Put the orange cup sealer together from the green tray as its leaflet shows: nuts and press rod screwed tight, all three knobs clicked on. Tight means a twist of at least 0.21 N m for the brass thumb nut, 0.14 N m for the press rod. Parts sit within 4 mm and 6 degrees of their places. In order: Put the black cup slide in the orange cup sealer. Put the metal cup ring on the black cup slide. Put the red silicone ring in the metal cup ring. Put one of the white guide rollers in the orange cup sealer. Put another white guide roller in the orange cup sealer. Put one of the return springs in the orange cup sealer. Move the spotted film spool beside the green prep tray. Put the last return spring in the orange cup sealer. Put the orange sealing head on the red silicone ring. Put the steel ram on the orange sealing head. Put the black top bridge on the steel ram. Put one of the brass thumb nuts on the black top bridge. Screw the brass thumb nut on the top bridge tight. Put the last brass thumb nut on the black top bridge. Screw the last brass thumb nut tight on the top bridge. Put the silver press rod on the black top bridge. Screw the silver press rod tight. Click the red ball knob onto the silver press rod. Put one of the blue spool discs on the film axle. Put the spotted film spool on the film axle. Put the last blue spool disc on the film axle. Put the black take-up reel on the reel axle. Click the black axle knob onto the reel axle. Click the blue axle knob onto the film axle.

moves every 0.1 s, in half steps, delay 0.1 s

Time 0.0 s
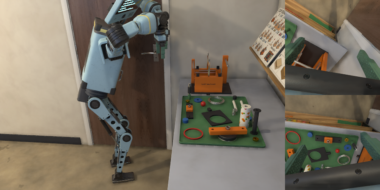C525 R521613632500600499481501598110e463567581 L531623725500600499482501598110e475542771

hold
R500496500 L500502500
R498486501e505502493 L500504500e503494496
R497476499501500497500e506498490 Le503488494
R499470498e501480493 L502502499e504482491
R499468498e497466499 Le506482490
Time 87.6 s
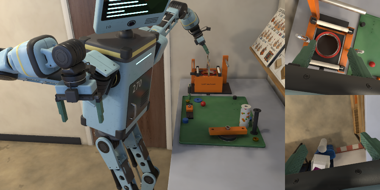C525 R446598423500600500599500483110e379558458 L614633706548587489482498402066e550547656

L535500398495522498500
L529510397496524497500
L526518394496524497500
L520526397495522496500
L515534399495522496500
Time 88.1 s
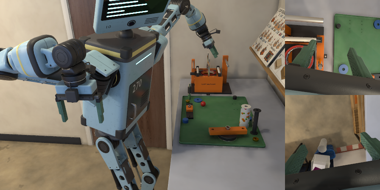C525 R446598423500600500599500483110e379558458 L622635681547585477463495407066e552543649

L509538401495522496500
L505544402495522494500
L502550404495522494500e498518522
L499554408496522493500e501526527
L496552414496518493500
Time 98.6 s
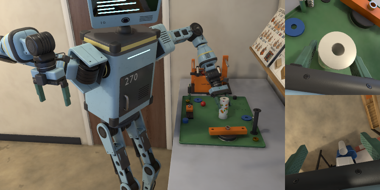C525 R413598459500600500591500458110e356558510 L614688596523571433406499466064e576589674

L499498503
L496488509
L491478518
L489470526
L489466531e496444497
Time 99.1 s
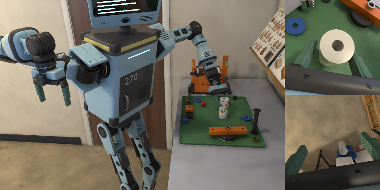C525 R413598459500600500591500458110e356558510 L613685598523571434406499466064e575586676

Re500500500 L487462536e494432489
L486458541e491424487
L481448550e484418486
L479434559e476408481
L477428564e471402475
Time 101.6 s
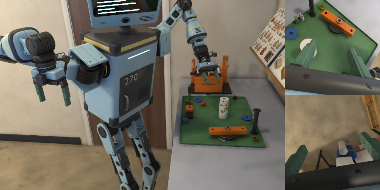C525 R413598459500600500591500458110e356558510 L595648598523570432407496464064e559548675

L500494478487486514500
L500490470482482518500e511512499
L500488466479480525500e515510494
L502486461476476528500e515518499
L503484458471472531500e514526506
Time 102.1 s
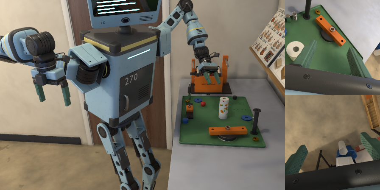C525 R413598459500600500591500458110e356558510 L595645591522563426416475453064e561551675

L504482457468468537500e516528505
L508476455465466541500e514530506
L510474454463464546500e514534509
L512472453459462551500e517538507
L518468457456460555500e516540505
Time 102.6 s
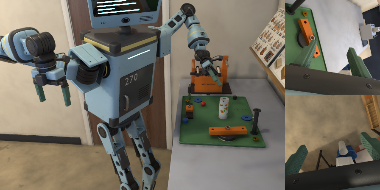C525 R413598459500600500591500458110e356558509 L597639578526547415452431447064e565559677

L522470461455458560500e515544508
L525472466453456565500e514546506
L530468471449454567500e511548508
L532474479447454571500e511550508
L535476486446454574500e507550510
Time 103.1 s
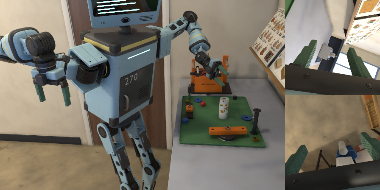C525 R413598459500600500591500458110e356558510 L604631569540527413522404481064e569571679

L540480495445454576500e502556512
L539494502444452579500e506558511
L540496508443452580500e499556507
L537504514441452581500e495556507
L534508521441450581500e493558508
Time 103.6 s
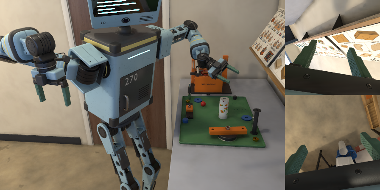C525 R413598459500600500591500458110e356558510 L614628569561521423575453547064e570586681

L529520525441450581500e491560509
L524524528440450579500e488560511
L518528534440448579500e482560509
L511532535442448578500
L504532534444448574500
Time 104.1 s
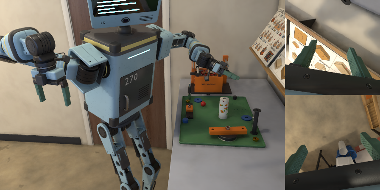C525 R413598459500600500591500458110e356558510 L621634576573535441543544579064e567602684

L498532535446450574500e472560508
L489532535447450571500e470556507
L484530533450452569500
L478526532453454565500
L473524530457456564500
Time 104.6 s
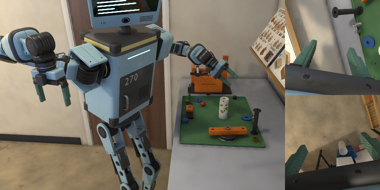C525 R413598459500600500591500458110e356558510 L619642586566557451464581547064e559619685

L467522527460460562500
L466518525463464558500
L464514521465468554500
L463510520468472551500
L462508518471474547500
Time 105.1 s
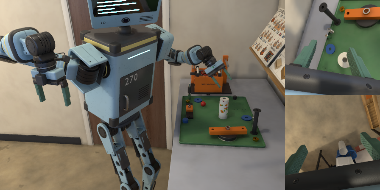C525 R413598459500600500591500458110e356558510 L609648594545572447414550495064e546636684

L463506515475478543500
L464502512477482537500
L468500512479484534500
L472500510484486529500
L475498509486490525500e477520492
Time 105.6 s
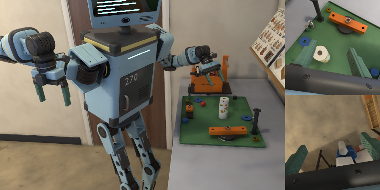C525 R413598459500600500591500458110e356558510 L600648597530572438405517473064e538643683

L479498507488492520500e481518490
L485498506492494515500e486512496
L488500504495496512500
L494498501
hold
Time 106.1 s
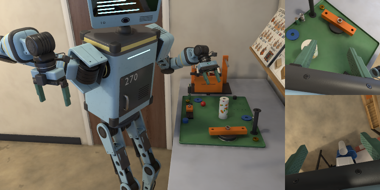C525 R413598459500600500591500458110e356558510 L595648599523571434406499466064e533647681

L500500500500500500500
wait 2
L515508494
L532520488503502501472
L553534477505506502500
L574544468509510500500
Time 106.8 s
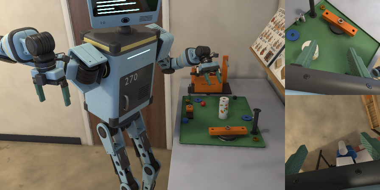C525 R413598459500600500591500458110e356558510 L598650598523572434406499467055e536646681

L583550465512512501500
L587554463513514500500
L587554463513516500500
L588552465512518501500
L590552464512516501500
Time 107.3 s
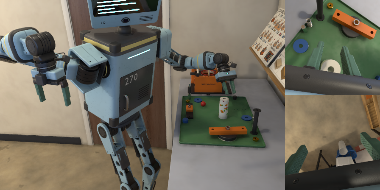C525 R413598459500600500591500458110e356558510 L620664588514579440402501479036e558640672

L588554461513516502500
L582556459513516502500
L575560458512516501500
L556564457509514500500
L538566457506510499500
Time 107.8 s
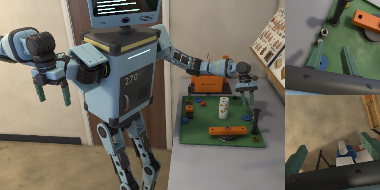C525 R413598459500600500591500458110e356558510 L645681576502585448400500496036e577639641

L520554465504506500500
L507538474
L501520486
hold
hold
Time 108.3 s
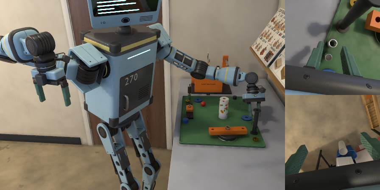C525 R413598459500600500591500458110e356558510 L648691570500587450400499499036e579639631

L498512496
L498526492499498498500
L499534485
L500534482
L501528484
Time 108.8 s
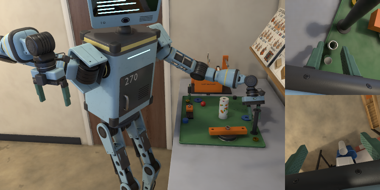C525 R413598459500600500591500458110e356558510 L648696568501587450400500499036e579640629

L499522489
L500510496
hold
hold
L500500500500500500474
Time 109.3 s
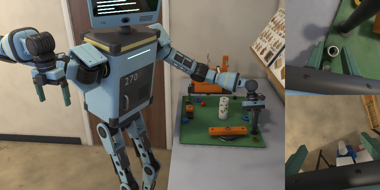C525 R413598459500600500591500458110e356558510 L648701566501587450400500498036e578641625

hold
hold
hold
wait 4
L500484500
L498466501
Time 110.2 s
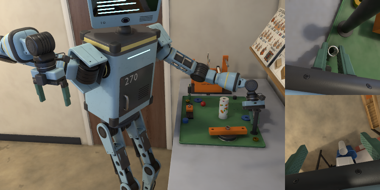C525 R413598459500600500591500458110e356558510 L648701566501587450400500498020e578641625

L489440510
L482422521500502500500
L476412535
L472412551501504502500
L472418567499506503500
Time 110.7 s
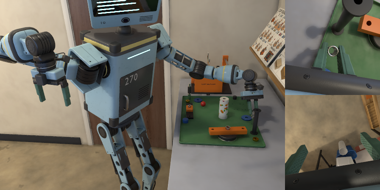C525 R413598459500600500591500458110e356558510 L645684570501587450400501499020e578640637

L473426577
L473436586500504500500e485466587
L473440591500506500500
L474442593
L475444594499504503500
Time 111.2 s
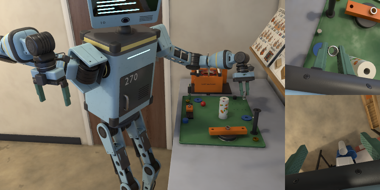C525 R413598459500600500591500458110e356558510 L637664591500587450400502503020e574632659

L473444595501504502500
L473446595501504502500
L472446594501506502500e466476552
L473448595500506500500
L474452597500504500500
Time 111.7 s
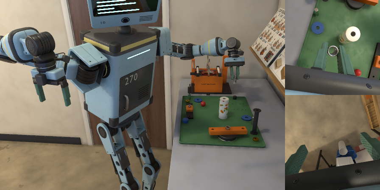C525 R413598459500600500591500458110e356558510 L630649616497587451400501507020e566622678

L472452598501504502500e467492531
L472454601501504502500e467478536
L472454601501504502500e466468538
L472456601501504502500e467468536
L472458601500504500500e466468534
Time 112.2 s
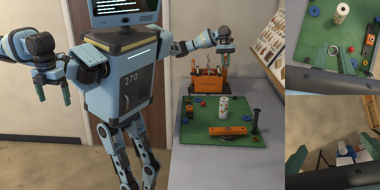C525 R413598459500600500591500458110e356558510 L623636643496587451401501511020e556619687

L473460603500504500500e470468529
L473460603500504500500e474462527
L473466595501504502500e475458526
L476470587501504502500e474450523
L477476585500504500500e474448523
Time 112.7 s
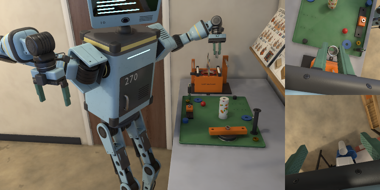C525 R413598459500600500591500458110e356558510 L615625670494587451401501515020e548610695

L477484585e473448521
L479506572500502500500e478470514
L487536548
L495552525
L498544510e493524499
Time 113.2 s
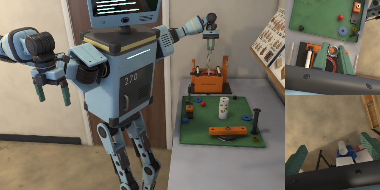C525 R413598459500600500591500458110e356558510 L610625689492587451402501517020e542601699

L501528502e498524496
L499512498e497510499
hold
L500500500
hold
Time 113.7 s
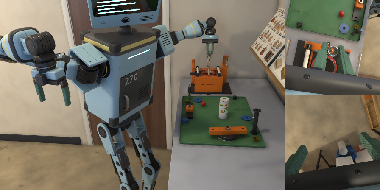C525 R413598459500600500591500458110e356558510 L610632690493587451401501517020e541604699

L500504500
L498510501
L496524502497500499500
L498544501
L500562500
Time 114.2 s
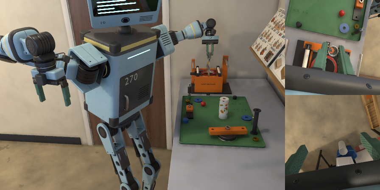C525 R413598459500600500591500458110e356558510 L610635690493587451402501517020e540605700

L502574499
L500580500
L500580500
L500574500
L502570499e501510497
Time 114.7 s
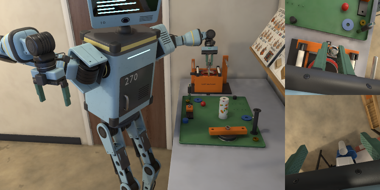C525 R413598459500600500591500458110e356558510 L610655690493587450401501517020e539611699

L502556499
L500538500
L500522500
hold
hold
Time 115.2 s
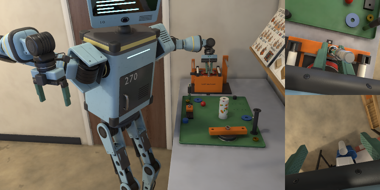C525 R413598459500600500591500458110e356558509 L610668690493587451401502517020e539613698

hold
L500502500500500500512
L501498502
L502486508
L502468517500500500522
L503450528
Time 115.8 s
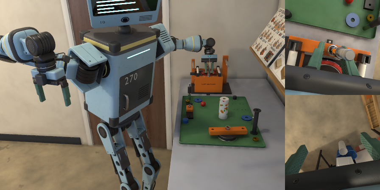C525 R413598459500600500591500458110e356558509 L610667691493587450401502517032e539613698

L506434537501504497500
L508416541503510494500
L506406537507516492500
L505408518509518491500
L503418492509518491500
